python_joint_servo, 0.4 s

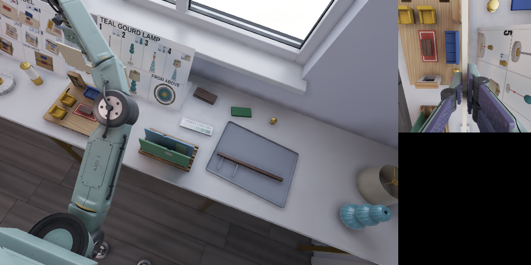R joints 2 114 -88 53 -71 106 -36, 779 286 249, 0 0 -100, 100 1 0, 5. Torso joints 579. Base. Camera 322 -220 911, 44 4 -90, 34 -93 12
arm.servo_j([0.031, 1.997, -1.540, 0.933, -1.235, 1.846, -0.621])
arm.gripper.move(0.005)
torso.move(0.579)
base.move(0.000, 0.000, 0.000)

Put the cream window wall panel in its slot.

arm.servo_j([0.040, 1.917, -1.569, 1.024, -1.270, 1.744, -0.565])
arm.gripper.move(0.000)
